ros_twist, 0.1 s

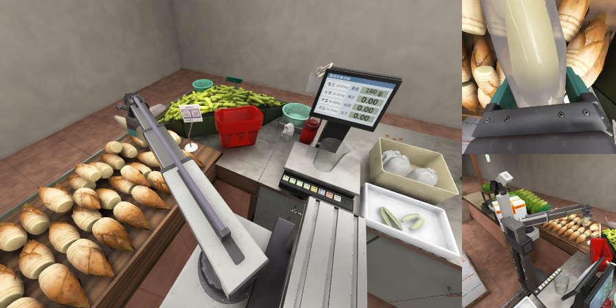R 807 -343 223, 27 8 -96, 30 -95 0, 81. Base. Head -62 46. Camera -7 98 811, 33 -62 -71, -88 -47 0

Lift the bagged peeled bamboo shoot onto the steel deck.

twist: {linear: {x: -0.226, y: 0.023, z: -0.002}, angular: {x: -0.03, y: 0.03, z: 0.11}}
gripper: {position: 0.075}
cmd_vel: {linear: {x: 0.000, y: 0.000}, angular: {z: 0.00}}
head: {pan: 0.00, tilt: 0.00}
